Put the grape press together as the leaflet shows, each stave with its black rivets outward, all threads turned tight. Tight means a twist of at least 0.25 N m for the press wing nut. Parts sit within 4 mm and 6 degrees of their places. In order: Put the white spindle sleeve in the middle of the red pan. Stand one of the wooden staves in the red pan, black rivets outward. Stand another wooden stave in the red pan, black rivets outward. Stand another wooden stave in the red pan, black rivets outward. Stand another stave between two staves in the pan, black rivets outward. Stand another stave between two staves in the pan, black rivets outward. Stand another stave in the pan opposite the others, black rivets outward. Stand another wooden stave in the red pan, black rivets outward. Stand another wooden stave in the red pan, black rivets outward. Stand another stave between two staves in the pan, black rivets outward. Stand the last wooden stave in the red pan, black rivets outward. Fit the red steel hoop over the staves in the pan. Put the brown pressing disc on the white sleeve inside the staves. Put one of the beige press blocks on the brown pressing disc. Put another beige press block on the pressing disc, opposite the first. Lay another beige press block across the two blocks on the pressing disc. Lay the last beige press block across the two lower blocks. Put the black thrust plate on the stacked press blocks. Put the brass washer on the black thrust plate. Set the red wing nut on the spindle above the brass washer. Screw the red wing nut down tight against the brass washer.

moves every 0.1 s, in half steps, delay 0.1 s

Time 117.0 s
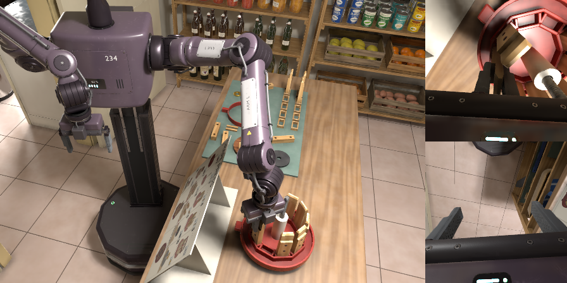C544 R409695435500600500600500503110e349582459 L538726387500600500593500536015e527620455

hold
hold
L500504504502500500514
hold
hold
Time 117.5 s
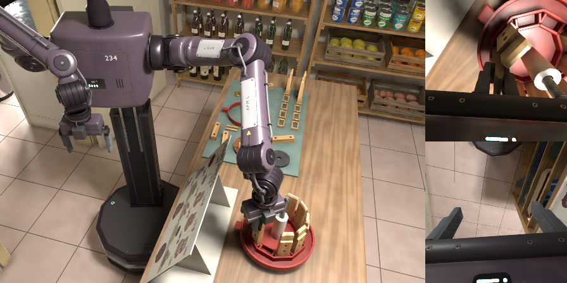C544 R409695435500600500600500503110e349582459 L538726387500600500593500536015e527620454

L498504504
hold
hold
L496482502
L496464502
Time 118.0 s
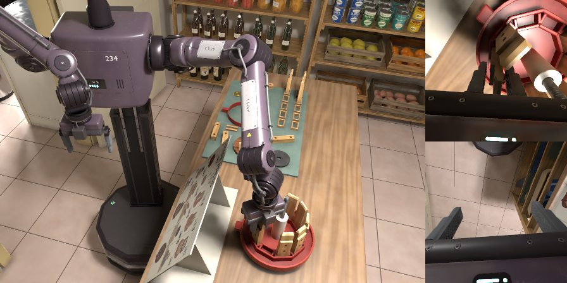C544 R410695435500600500600500503110e349582459 L539727387500600500593500536029e527621454

L498450502
L498442502
L501442508
L504448518500502500500
L514458539500506500500e508474533
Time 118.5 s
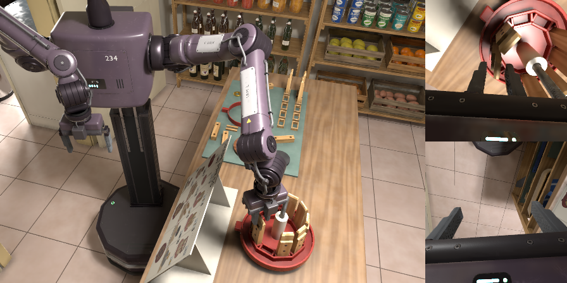C544 R409695435500600500600500503110e349582459 L539715387500600500593500536029e526614458

L529472567500510500500e522478556
L540484590500510500500
L543490600500512500500
L543494602500512500504
L541496600502512500500
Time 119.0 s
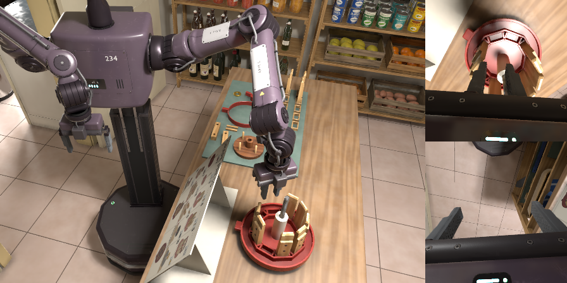C544 R410695435500600500600500503110e349582459 L547708406500600499596500528029e534610477

L539498600502512498500e516502579
L539498600502512498500e506494578
L539498602502512500500e496486573
L541500602500512500500e487478566
L541500602500512500500
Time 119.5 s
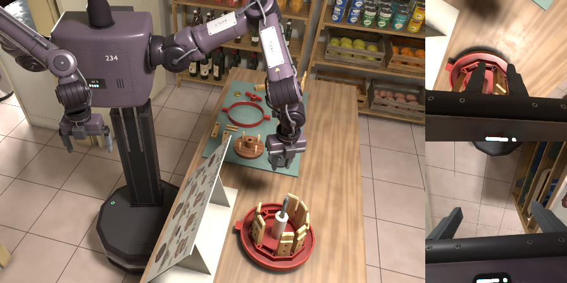C544 R409695435500600500600500503110e348582459 L559708433500600500599500516033e538610501

L539500604502512500500
L539502604502512500500
L539502602500512498500
L537502601500512498500
L537502601502512500500
